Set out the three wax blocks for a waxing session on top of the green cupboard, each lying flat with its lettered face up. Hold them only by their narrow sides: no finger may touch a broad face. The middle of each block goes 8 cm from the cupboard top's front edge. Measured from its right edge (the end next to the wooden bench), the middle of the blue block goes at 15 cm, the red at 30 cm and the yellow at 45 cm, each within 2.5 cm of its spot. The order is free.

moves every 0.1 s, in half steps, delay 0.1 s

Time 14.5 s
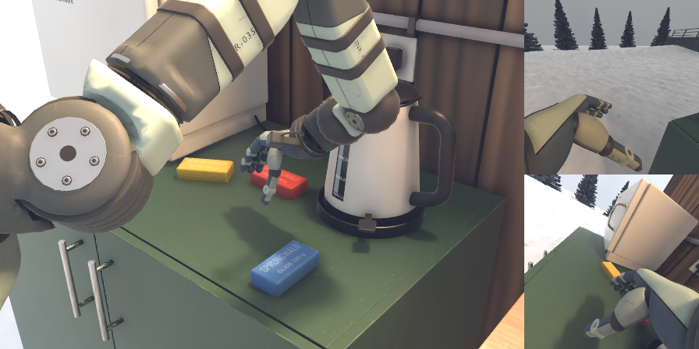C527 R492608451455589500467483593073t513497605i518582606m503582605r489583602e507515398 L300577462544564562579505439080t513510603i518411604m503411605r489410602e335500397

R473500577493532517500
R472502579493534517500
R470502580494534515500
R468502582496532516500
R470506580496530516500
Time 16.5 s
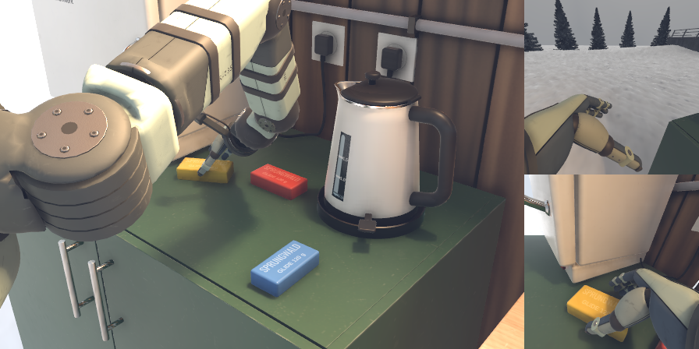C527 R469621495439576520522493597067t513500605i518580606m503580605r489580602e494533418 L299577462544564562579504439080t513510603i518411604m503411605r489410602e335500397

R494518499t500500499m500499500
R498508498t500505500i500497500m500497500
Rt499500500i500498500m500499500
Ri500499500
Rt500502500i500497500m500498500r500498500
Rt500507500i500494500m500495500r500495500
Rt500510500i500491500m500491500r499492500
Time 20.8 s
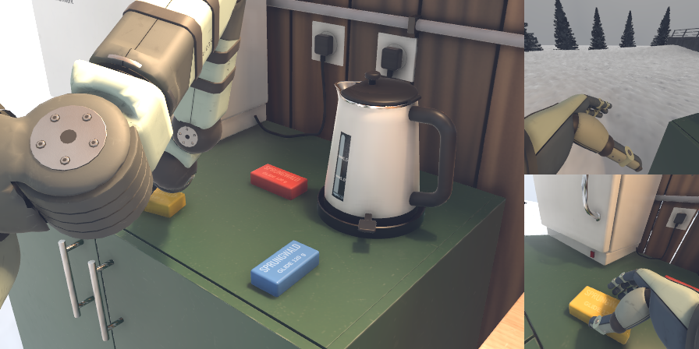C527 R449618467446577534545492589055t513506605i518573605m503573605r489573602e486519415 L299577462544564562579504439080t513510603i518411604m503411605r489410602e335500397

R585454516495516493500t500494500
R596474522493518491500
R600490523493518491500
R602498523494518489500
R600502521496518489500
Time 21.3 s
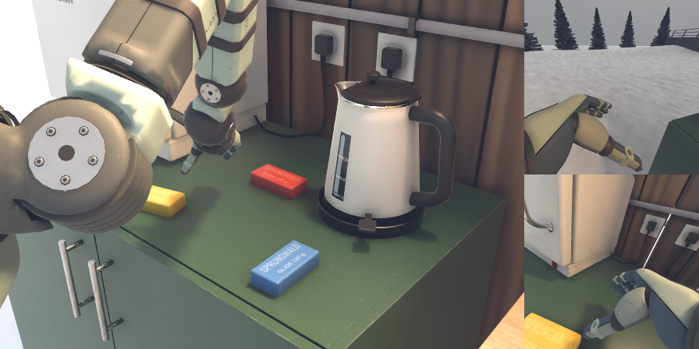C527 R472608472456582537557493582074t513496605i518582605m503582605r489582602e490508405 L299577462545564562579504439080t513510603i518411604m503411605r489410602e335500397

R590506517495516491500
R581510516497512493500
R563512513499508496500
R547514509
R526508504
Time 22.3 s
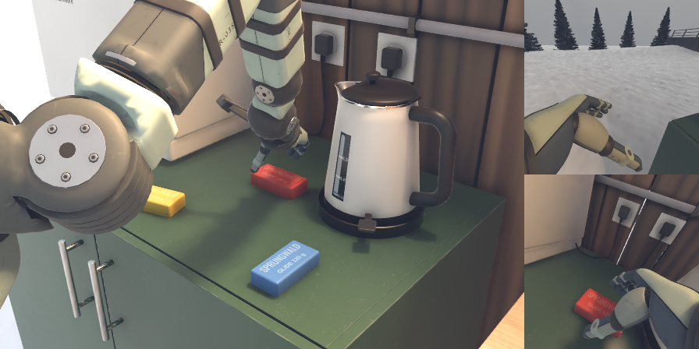C527 R499612479467586539566491574074t513496605i518582605m503582605r489582602e496513405 L299577462544564562579504439080t513510603i518411604m503411605r489410602e335500397

R512524512500502500500i500498500m500498500r501499500
R514536514t500501500i500499500m500499500
R512540512500502498500t500506501i500496501m500498500r500497500
R509540507t500502500i500498500m500497500r500498500
R506534503t500503500i500497500m500496500r500497500
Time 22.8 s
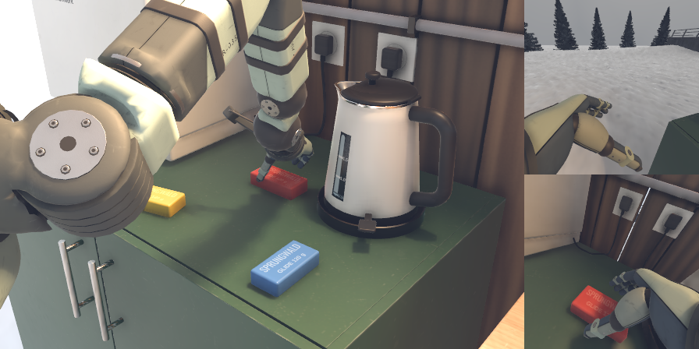C527 R502620482469586539567491573069t513499605i518580606m503581605r489580602e497521410 L300577462544564562579504439080t513510603i518411604m503411605r489410602e335500397

R502524498t500501499
R500514498t500502499r500498500
R498506498t500502500i500498500m500499500
Rt499500500i500499500
hold
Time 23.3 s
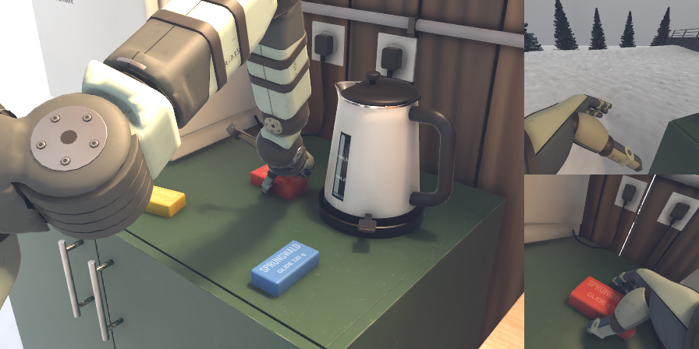C527 R502625482469586539567491573063t513501605i518576606m503577605r490578602e498525412 L300577462544564562579504439080t513510603i518411604m503411605r489410602e335500397

Rt500501500m500498500r500499500
Rt500505500i500496500m500495500r500495500
Rt500508500i500492500m500492500r500492500
Rt500510500i500490500m500490500r500489500
Rt500510500i500491500m500495500r500490500
Rt500497500i500499500m500495500r500495500
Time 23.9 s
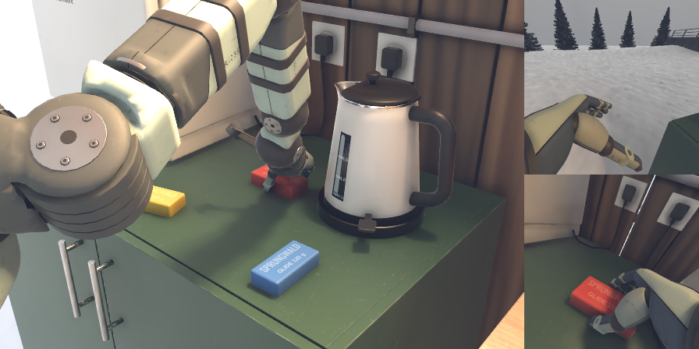C527 R502625482469586540567491573047t512508605i518568606m503568605r490568602e498525412 L300577462544564562579504439080t513510603i518411604m503411605r489410602e335500397

Rt500502500i500499500m500499500r500496500
Rt501509499i500496499m500498499r499500500
Rt501517498i500492499m500498499r499499500
Rt501515498m500497499
R498498498t501515498i500490499m500494499r500499500
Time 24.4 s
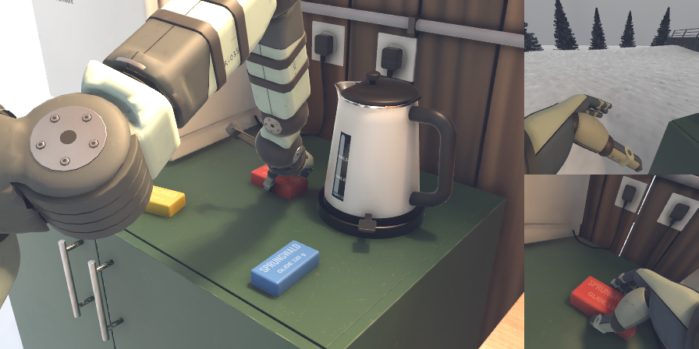C527 R502625482469586540567491573046t513510605i518568605m503568605r490568602e498525412 L299577462544564562579504439080t513510603i518411604m503411605r489410602e335500397

R492482501
R480464501t500515498
R462450486500494500500
R444448466500484500500
R437460446500476500500
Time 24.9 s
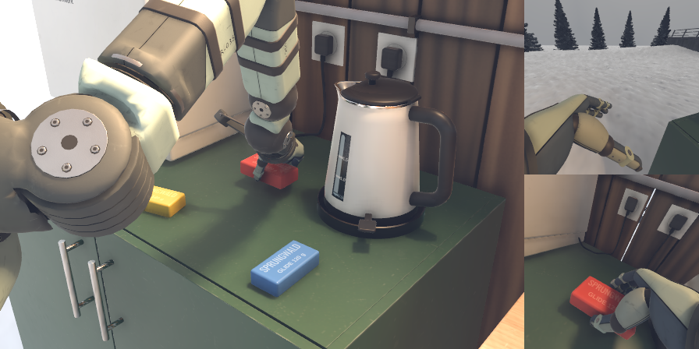C527 R494616479467587537563491577045t512509604i518567605m503567605r490568602e495516408 L300577462544564562579504439080t513510603i518411604m503411605r489410602e335500397

R435478432500470500500
R438492426500466502500
R445500423500464502500
R449506420500464500500
R456512417500466500500
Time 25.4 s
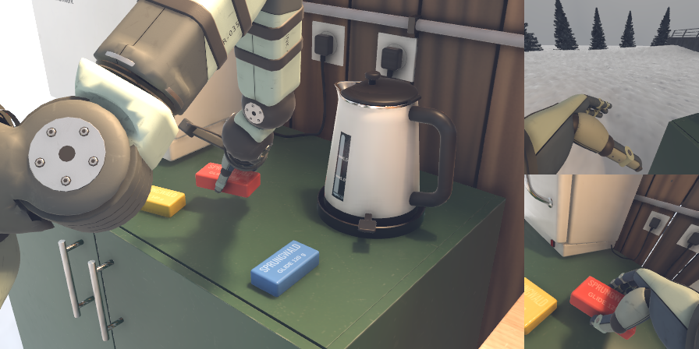C527 R478614459457587525536491593045t512509604i518567605m503567605r490568602e501512400 L300577462545564562579504439080t513510603i518411604m503411605r489410602e335500397

R473518421500472500500
R490522430500480500500
R506522446500486500500
R513520464
R511512481
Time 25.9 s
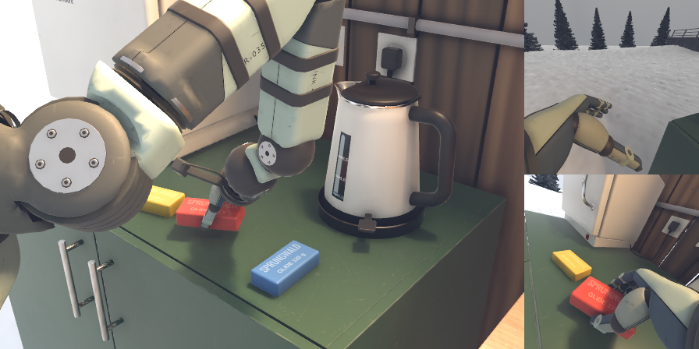C527 R476620443453587518521491597045t512509604i518567605m503567605r490568602e512519395 L300577462544564562579504439080t513510603i518411604m503411605r489410602e335500397

R503502492
hold
hold
R498508498498498502500
R499516496
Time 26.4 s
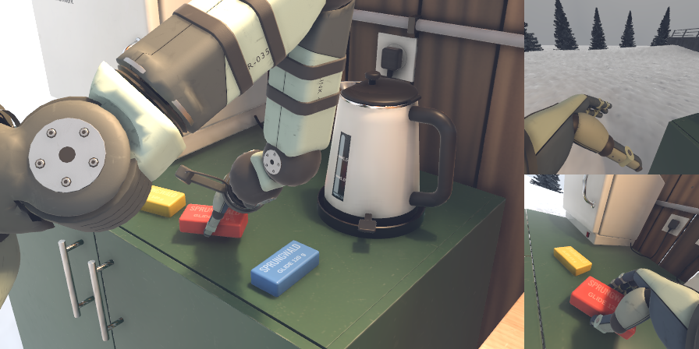C527 R476621442453586517520492598045t512509604i518567605m503567605r490568602e512520395 L299577462544564562579504439080t513510603i518411604m503411605r489410602e335500397

R498518498
R498516498
R499512496
R498508498t501511499i499493499m501496499
R498506498t500504500i500498500m500499500
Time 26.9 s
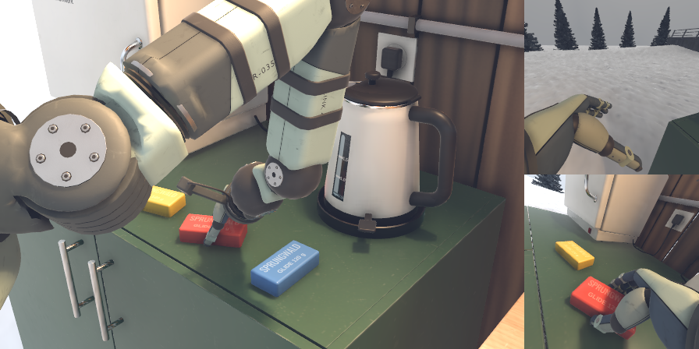C527 R476625442452586517520492598046t512509604i518567605m503567605r490567602e514524396 L300577462544564562579505439080t513510603i518411604m503411605r489410602e335500397

Rt500499500i500501500m500501500r500501500
hold
R499502496i500501500m500501500r500502501
R501490496t500499500i500501500m500501500r499503501
R502474498t500497500i500503500m500503500r499505501
R506450501t500494500i500507500m500507500r500508500
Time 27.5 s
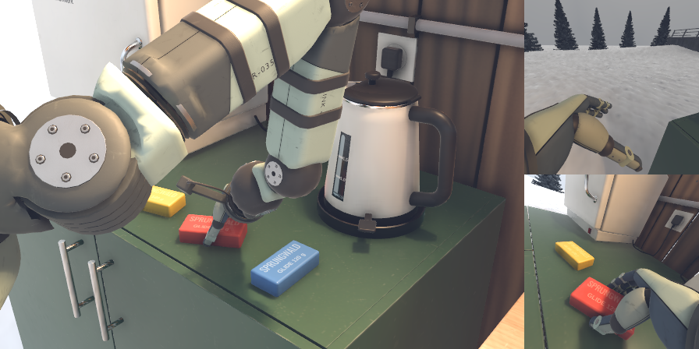C527 R476624442452586517520492598050t512507604i518569605m503569605r490570602e514523396 L300577462544564562579504439080t513510603i518411604m503411605r489410602e335500397

R512432504t500492500i500510500m500510500r500509500
R521422509t500491500i500510500m500511500r500510500
R530422515t500494500
R540434518e463448476
R542450518e462466496
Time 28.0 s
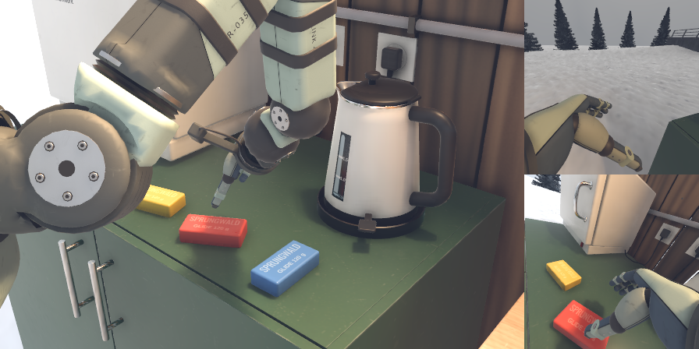C527 R481605445452586516520492598073t512496604i518582605m503582605r489582603e505506389 L299577461544564562579504439080t513510603i518411604m503411605r489410602e335500397

R536464517e471480504
R528476514e488492500
R517486509
hold
hold
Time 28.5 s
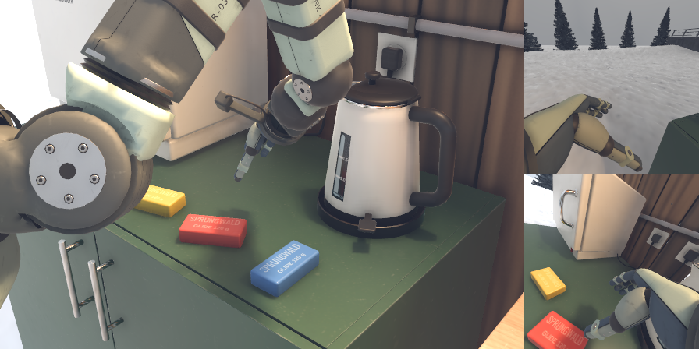C527 R489598449452586516519492598074t512496604i518582605m503582605r489583603e499500387 L300577462544564562579505439080t513510603i518411604m503411605r489410602e335500397

hold
hold
hold
Rt500501500
R499500496
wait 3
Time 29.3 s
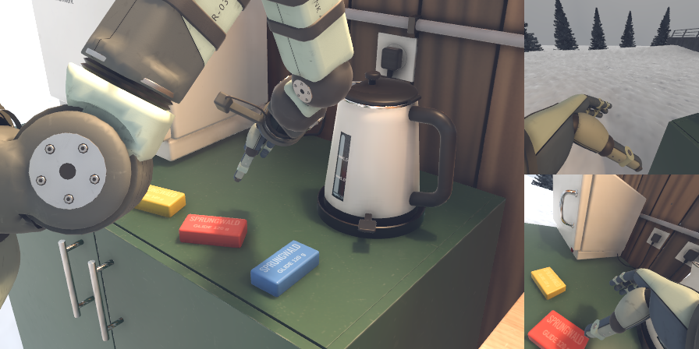C527 R489598449452586516519492598073t512497605i518582605m503582605r489583603e499500387 L300577462544564562579504439080t513510603i518411604m503411605r489410602e335500397

hold
hold
hold
R500498498
hold
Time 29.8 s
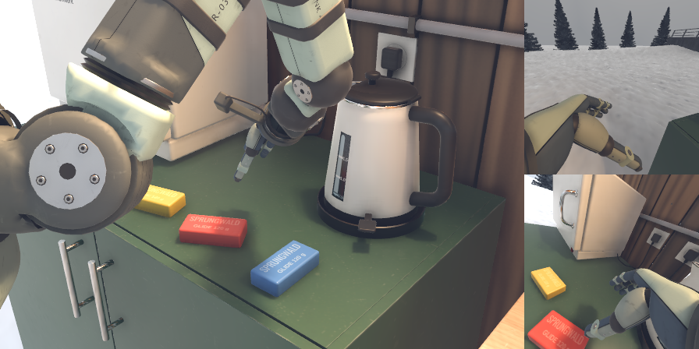C527 R489598449452586516519492598073t512497605i518582605m503582605r489583603e499500387 L300577462544564562579504439080t513510603i518411604m503411605r489410602e335500397

hold
hold
hold
hold
hold
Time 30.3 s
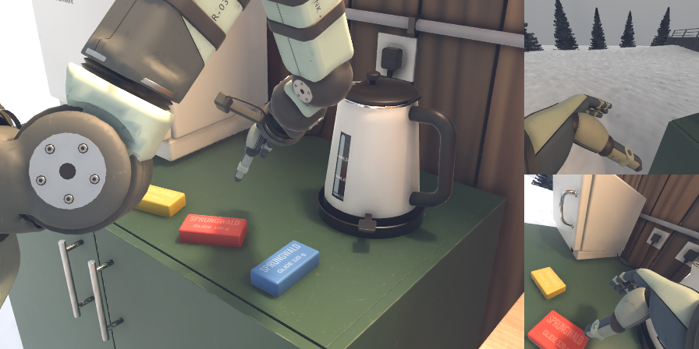C527 R489598449452586516519492598073t512497605i518582605m503582605r489583603e499500387 L300577462544564562579504439080t513510603i518411604m503411605r489410602e335500397

done
